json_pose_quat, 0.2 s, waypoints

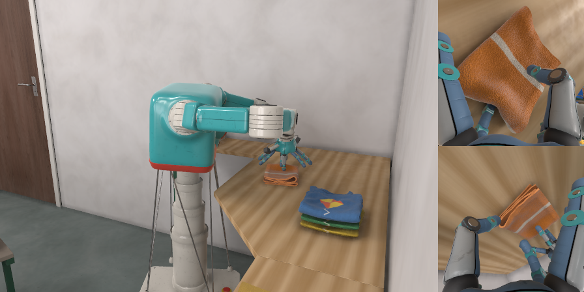R 401 -113 110, 6 39 -92, 16 90 40, 46, tips 0 -30 123, 96 0 109, 0 30 123, -96 0 109. L 407 44 40, -7 -57 -82, -11 -81 57, 66, tips 0 40 123, 96 0 109, 0 -40 123, -92 0 112. Base. Camera 240 -1456 564, -7 96 -28, 100 7 0
{"right": {"position": [0.401, -0.113, 0.110], "rotation": [0.011, 0.085, 0.976, 0.202], "gripper": 0.046, "thumb": [0.000, -0.030, 0.123], "index": [0.096, 0.000, 0.109], "middle": [0.000, 0.030, 0.123], "ring": [-0.096, 0.000, 0.109]}, "left": {"position": [0.407, 0.044, 0.040], "rotation": [0.298, 0.952, -0.062, -0.020], "gripper": 0.066, "thumb": [0.000, 0.040, 0.123], "index": [0.096, 0.000, 0.109], "middle": [0.000, -0.040, 0.123], "ring": [-0.092, 0.000, 0.112]}, "base": [0.000, 0.000, 0.000]}

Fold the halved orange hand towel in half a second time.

{"right": {"position": [0.400, -0.113, 0.110], "middle": [0.000, 0.029, 0.123], "ring": [-0.097, 0.000, 0.108]}, "left": {"position": [0.407, 0.044, 0.046], "rotation": [0.306, 0.950, -0.063, -0.019], "gripper": 0.058, "thumb": [0.000, 0.036, 0.123], "index": [0.095, 0.000, 0.110], "middle": [0.000, -0.033, 0.122], "ring": [-0.095, 0.000, 0.109]}}
